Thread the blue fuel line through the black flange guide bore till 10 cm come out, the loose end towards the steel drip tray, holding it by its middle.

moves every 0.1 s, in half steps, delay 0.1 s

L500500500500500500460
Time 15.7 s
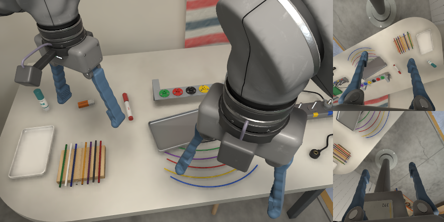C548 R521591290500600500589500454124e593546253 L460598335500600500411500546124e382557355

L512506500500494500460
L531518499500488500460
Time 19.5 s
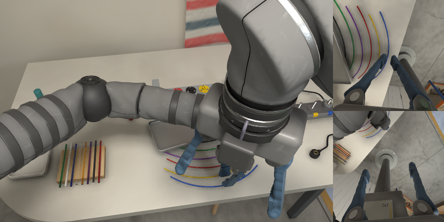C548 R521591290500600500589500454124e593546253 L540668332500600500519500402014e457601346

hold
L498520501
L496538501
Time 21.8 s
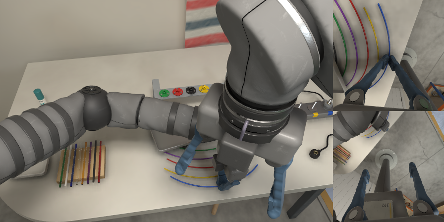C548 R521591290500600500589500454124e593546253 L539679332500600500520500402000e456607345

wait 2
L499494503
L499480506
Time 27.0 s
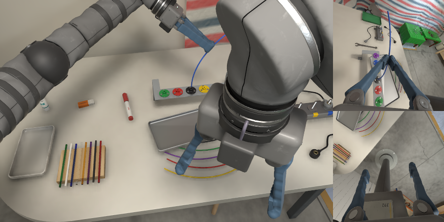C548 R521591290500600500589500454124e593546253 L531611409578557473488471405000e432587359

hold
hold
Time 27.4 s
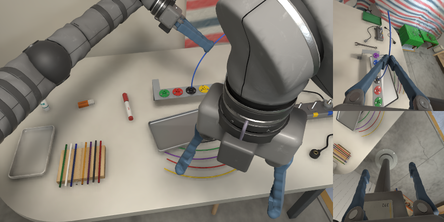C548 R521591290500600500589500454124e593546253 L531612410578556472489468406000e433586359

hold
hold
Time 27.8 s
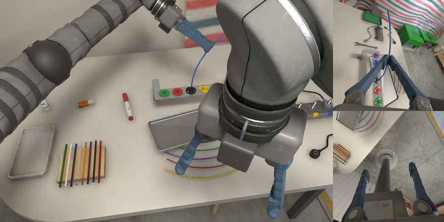C548 R521591290500600500589500454124e593546253 L531612410578556473489469406000e433586359

hold
hold
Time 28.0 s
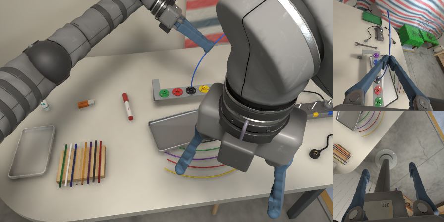C548 R521591290500600500589500454124e593546253 L531612410578556473489469406000e433586359

hold
hold
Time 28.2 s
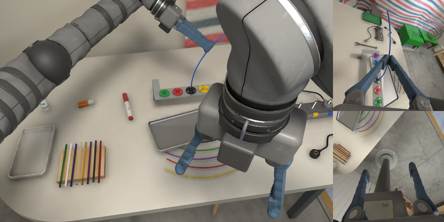C548 R521591290500600500589500454124e593546253 L531612410578556473489469406000e433586359

hold
hold
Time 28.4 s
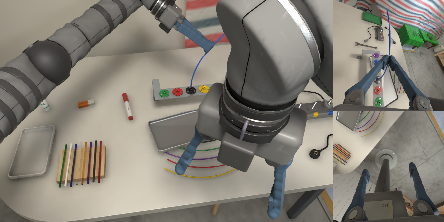C548 R521591290500600500589500454124e593546253 L531612410578556473489469406000e433586359

hold
hold
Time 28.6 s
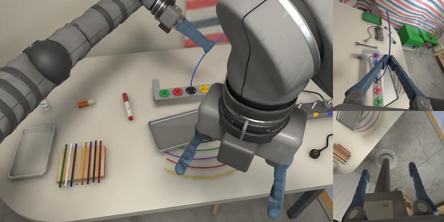C548 R521591290500600500589500454124e593546253 L531612410578556473489469406000e433586359

hold
hold
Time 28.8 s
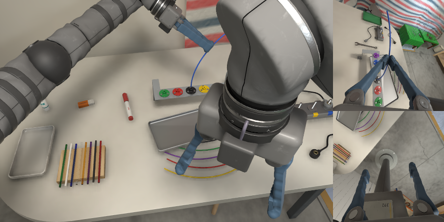C548 R521591290500600500589500454124e593546253 L531612410578556473489469406000e433586359

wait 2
L501500504496496501500
L501498509494494502500
L502496513489490502500
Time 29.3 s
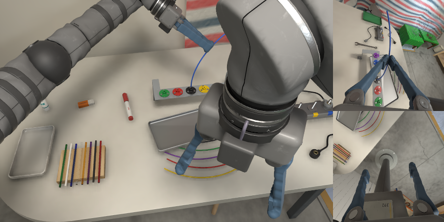C548 R521591290500600500589500454124e593546253 L531612410578556473490468406000e433586359

L503496515487488502500
L502498513487488502500
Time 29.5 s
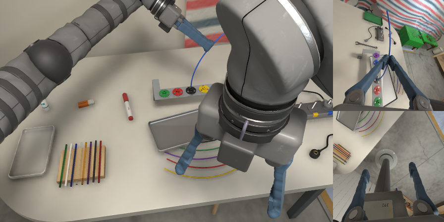C548 R521591290500600500589500454124e593546253 L531612411579556473492466406000e434585359

L501500509489490502500
hold
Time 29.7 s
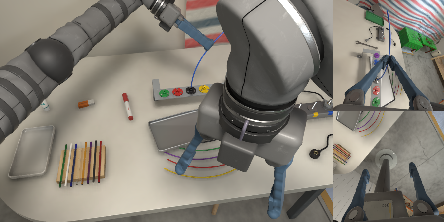C548 R521591290500600500589500454124e593546253 L531611412580555474496461408000e436584359

hold
hold
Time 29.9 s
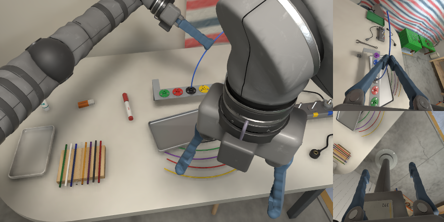C548 R521591290500600500589500454124e593546253 L531611413580555474498460409000e436584359

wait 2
L498500501
L499502503
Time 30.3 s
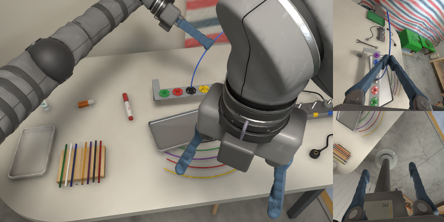C548 R521591290500600500589500454124e593546253 L531611413580555474498459409000e436585359

L499504503
L501506502
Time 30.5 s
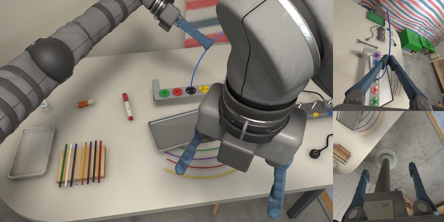C548 R521591290500600500589500454124e593546253 L531612413580555474498459409000e436584359

L500508500
L497510499501500497500
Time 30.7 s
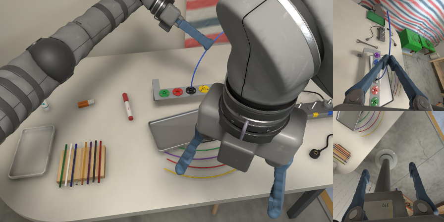C548 R521591290500600500589500454124e593546253 L531612413580555474498459409000e436584359

L494510499502500496500
L492512498503500493500
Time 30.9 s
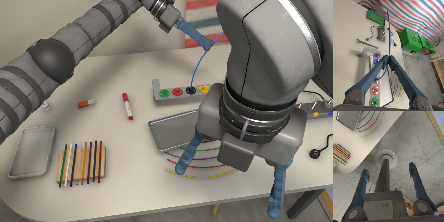C548 R521591290500600500589500454124e593546253 L531613413580554474498460409000e436585359

L492510496503500493500
L494508494
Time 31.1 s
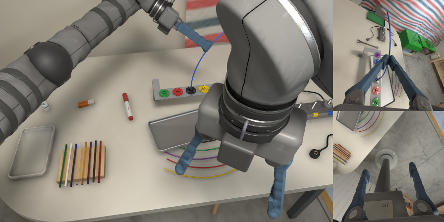C548 R521591290500600500589500454124e593546253 L530614413581553475498461408000e434587359

L496504498
hold
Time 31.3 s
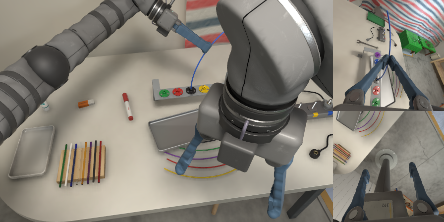C548 R521591290500600500589500454124e593546253 L530614412582552475497461408000e431589359

hold
L498508497504500495500
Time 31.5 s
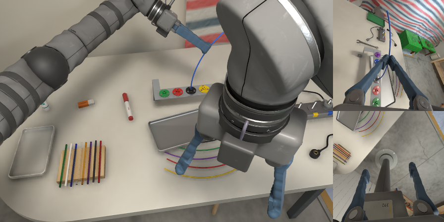C548 R521591290500600500589500454124e593546253 L529615412582552475497461408000e431590359

L491516494505500489500
L483528489508500483500e450570492
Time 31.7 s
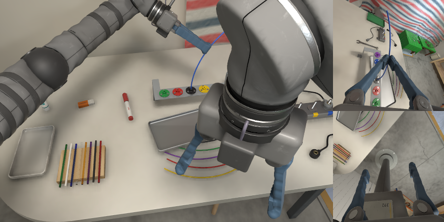C548 R521591290500600500589500454124e593546253 L529615412582552476496462408000e430590359

L475538488511500476500
L470548484515500471500
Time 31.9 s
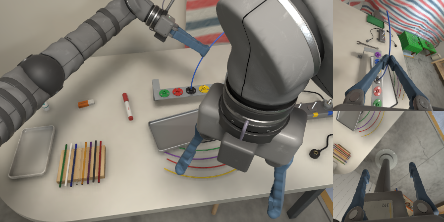C548 R521591290500600500589500454124e593546253 L528617411585548477495464407000e427595359

L468554485517500467500
L468558485517500465500
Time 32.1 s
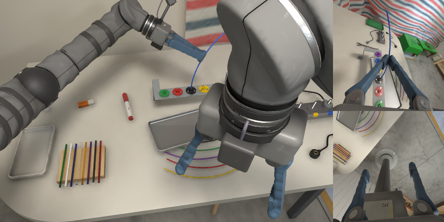C548 R521591290500600500589500454124e593546253 L526621410588542479492469405000e421603357

L471560485517500465500
L472560487518500462500
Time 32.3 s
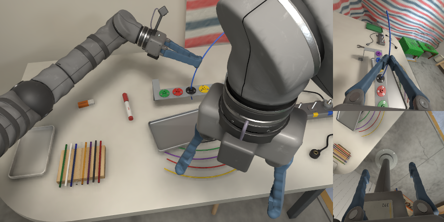C548 R521591290500600500589500454124e593546253 L523626409592535481489475404000e416611355

L475556488520500461500
L479550490518500462500
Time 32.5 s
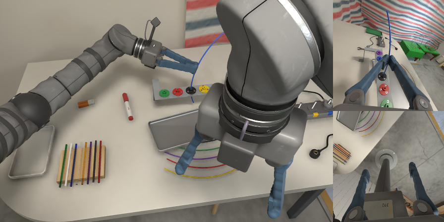C548 R521591290500600500589500454124e593546253 L521631408595526482487481403000e413618352

L484544494515500468500
L489536495512500475500
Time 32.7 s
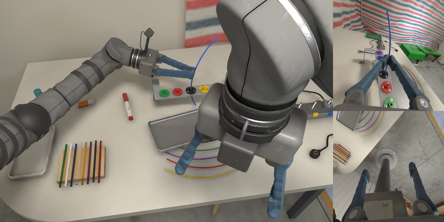C548 R521591290500600500589500454124e593546253 L519635407597517483485487402000e411624348

L493528497510500482500
L498520497
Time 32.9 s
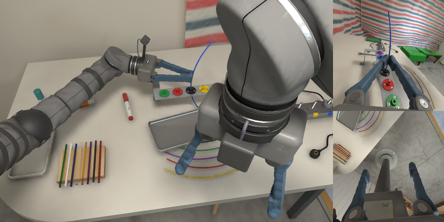C548 R521591290500600500589500454124e593546253 L518638407598511484484492402000e412627346

hold
hold
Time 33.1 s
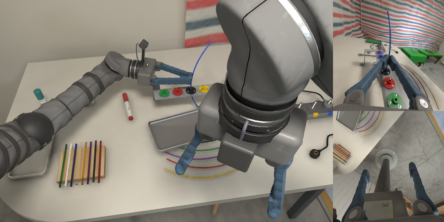C548 R521591290500600500589500454124e593546253 L518639406598508484484494401000e412629345

hold
hold
L500502500500500500530
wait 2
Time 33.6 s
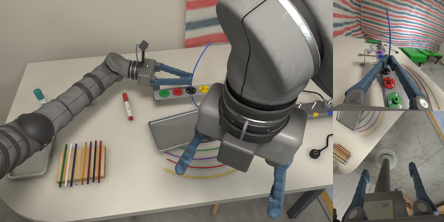C548 R521591290500600500589500454124e593546253 L518639406598508484484494401000e413629345

hold
hold
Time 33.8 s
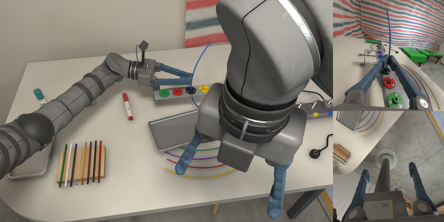C548 R521591290500600500589500454124e593546253 L518640406598508484484494401001e413629345

hold
hold
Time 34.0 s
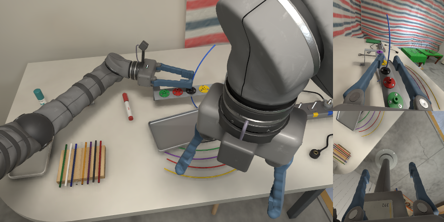C548 R521591290500600500589500454124e593546253 L518640406598508484484494401030e413629345

hold
L494498502
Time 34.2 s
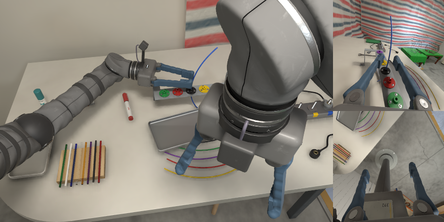C548 R521591290500600500589500454124e593546253 L518640406598508484484494401030e413629345

L481496503
L464494507
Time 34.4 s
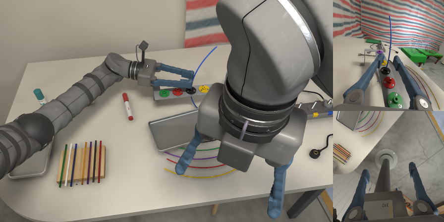C548 R521591290500600500589500454124e593546253 L518640406598508484484494401030e413629345

L446490509
L428482511
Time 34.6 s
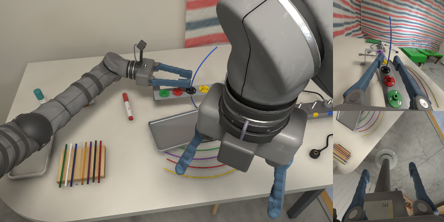C548 R521591290500600500589500454124e593546253 L516639407598508484484494401030e411629345

L412470515
L409464514
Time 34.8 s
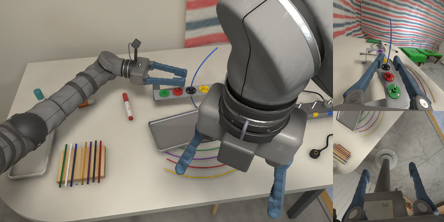C548 R521591290500600500589500454124e593546253 L511638408598508484484494401030e407629345

L419462512
L445470507
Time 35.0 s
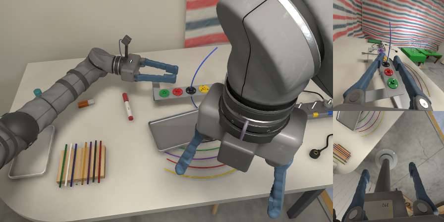C548 R521591290500600500589500454124e593546253 L503635409598508484485494401030e401628345

L470482505
hold
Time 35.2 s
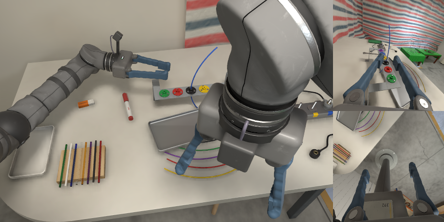C548 R521591290500600500589500454124e593546253 L498633410598508484485494401030e397626345

hold
hold
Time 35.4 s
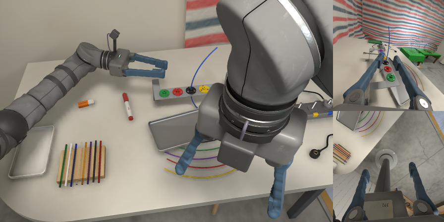C548 R521591290500600500589500454124e593546253 L496632410598508484484494401030e396626345

hold
L509504492501494502500
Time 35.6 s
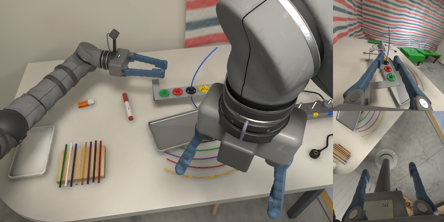C548 R521591290500600500589500454124e593546253 L496632410598508484484494401030e396626345

L516506485502484503500
L530512476505472504500e465558447
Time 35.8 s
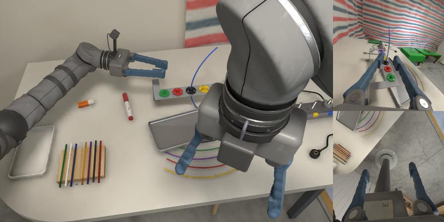C548 R521591290500600500589500454124e593546253 L497632410599508485486494401030e396626345

L538514470508462504500e461568433
L546516472509456506500e467566431
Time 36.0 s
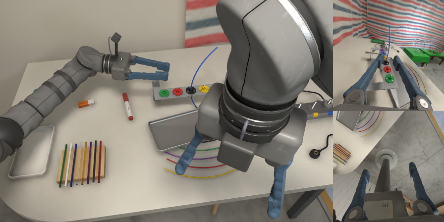C548 R521591290500600500589500454124e593546253 L499633408599510493494496400030e393630341

L550516477509452506500
L551516483511452505500
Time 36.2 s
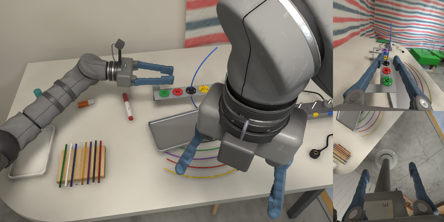C548 R521591290500600500589500454124e593546253 L503635405599513506506498400030e390635336

L552516488511452505500
L550514496511452505500
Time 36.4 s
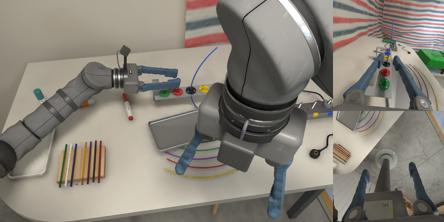C548 R521591290500600500589500454124e593546253 L507636404597514519519501402030e389639331

L550512500511454505500
L549508506512454504500
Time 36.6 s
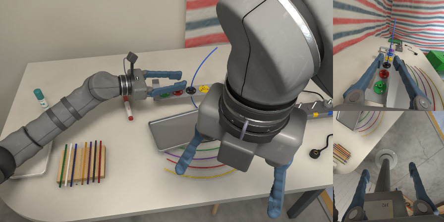C548 R521591290500600500589500454124e593546253 L511638404593516532532505405030e389642329

L548508514512454504500
L539510522509460503500
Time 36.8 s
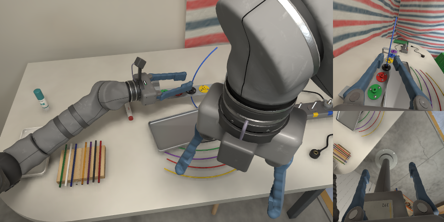C548 R521591290500600500589500454124e593546253 L516639404589515544543508410030e392645326

L531510525505470504500
L519510521
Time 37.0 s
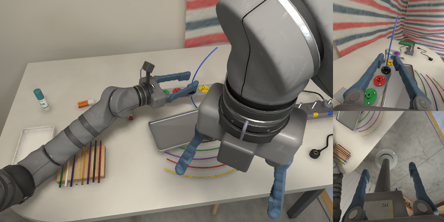C548 R521591290500600500589500454124e593546253 L519639406583515553552511415030e401651320

hold
L503504505500496500500
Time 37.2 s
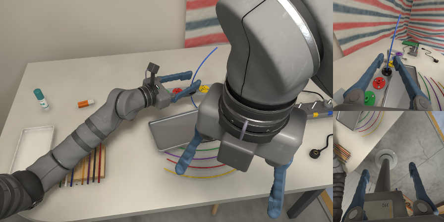C548 R521591290500600500589500454124e593546253 L521640407581515557556512418030e407654317

L501502502500498500470
hold
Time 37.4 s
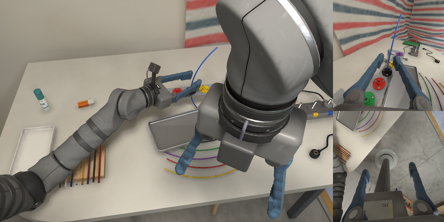C548 R521591290500600500589500454124e593546253 L521640408580515558557512418030e408654317

hold
hold
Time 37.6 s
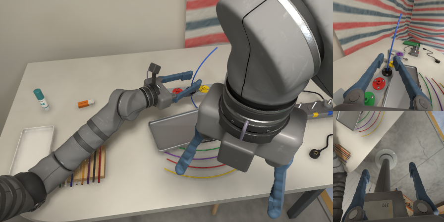C548 R521591290500600500589500454124e593546253 L521640408580515558557512419030e409654317

hold
hold
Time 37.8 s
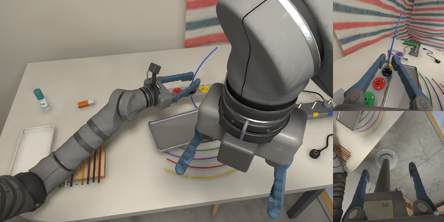C548 R521591290500600500589500454124e593546253 L521640408580515558557512419007e409654317

hold
hold
